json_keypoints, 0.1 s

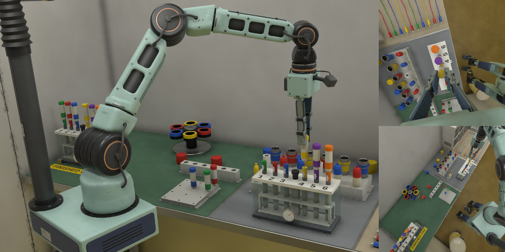R 524 -240 1128, -1 0 -100, -96 -27 1, 20. Base. Camera -589 -1055 1640, 62 72 -32, 74 -67 -7
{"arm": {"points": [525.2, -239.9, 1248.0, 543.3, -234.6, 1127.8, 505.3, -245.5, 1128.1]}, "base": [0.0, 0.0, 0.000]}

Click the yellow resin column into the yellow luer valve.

{"arm": {"points": [525.6, -239.0, 1240.0, 534.5, -236.3, 1119.9, 514.8, -241.9, 1120.1]}, "base": [0.1, 0.1, 0.000]}
